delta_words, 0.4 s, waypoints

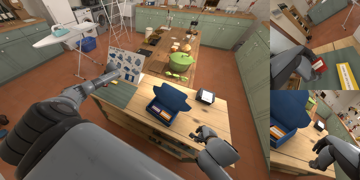R 368 583 116, 0 100 -1, 66 0 75, 33, tips 17 22 124, 26 72 124, 6 72 125, -13 40 67. L -289 643 604, 0 100 1, 100 0 -3, 43, tips 17 -16 124, 26 -75 124, 6 -76 124, -13 -42 57. Head 28 52. Camera 1502, 0 78 62, 100 0 0

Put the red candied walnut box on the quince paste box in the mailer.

R right 0 close 1t500500500i500500500m500500500r500500500 L right 102 up 10 near 62 tipnear 1 cw 25 tipright 1 close 15t502478496i499511498m500511497r500501500 E499500
